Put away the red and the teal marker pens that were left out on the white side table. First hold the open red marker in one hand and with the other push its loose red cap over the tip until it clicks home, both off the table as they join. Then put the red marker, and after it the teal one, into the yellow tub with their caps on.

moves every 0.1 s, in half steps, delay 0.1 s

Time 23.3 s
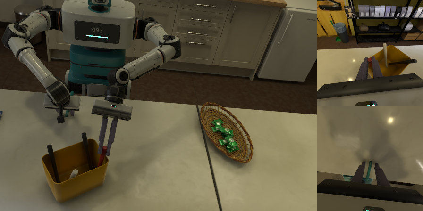C539 R443736504498585553400500496036e394660522 L490700419492563422401484497015e543655530

L500502500
R500504500500500500464
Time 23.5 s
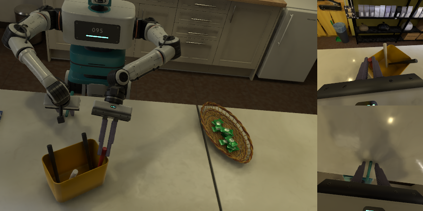C539 R443736504498585553400500496036e394660522 L490700419492563422401484497015e543655530

hold
hold
hold
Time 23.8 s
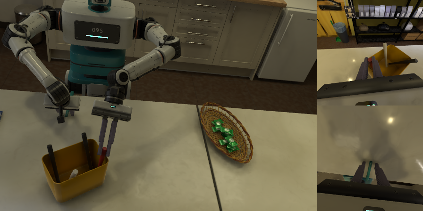C539 R443736504498585553400500496036e394660522 L490700419492563422401484497015e543655530

hold
hold
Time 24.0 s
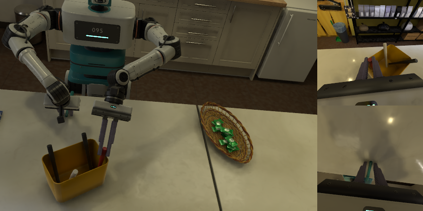C539 R443736504498585553400500496015e394660522 L490700419492563422401484497015e543655530

R498504502
hold
